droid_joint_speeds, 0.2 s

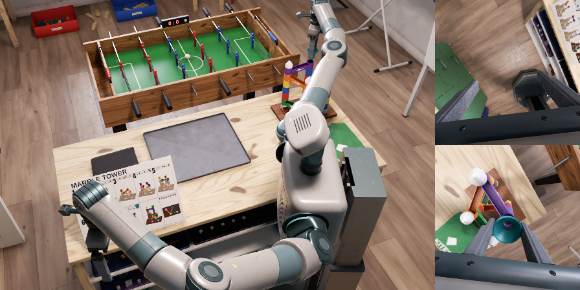R joints 68 123 -76 40 -79 96 -61, -97 -952 340, 0 0 -100, -35 -94 0, 55. L joints 131 36 -113 81 121 -98 40, 628 271 501, 0 0 -100, 0 -100 0, 128. Torso joints 736. Base. Camera 295 916 1610, 3 -70 -72, -100 -3 -2

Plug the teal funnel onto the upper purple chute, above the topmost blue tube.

[0.00, -0.01, 0.00, -0.02, 0.00, 0.00, -0.01, 0.64, 0.00, -0.01, 0.00, 0.00, 0.00, 0.00, 0.00, 0.00, 0.000, 0.000, 0.000, 0.00]
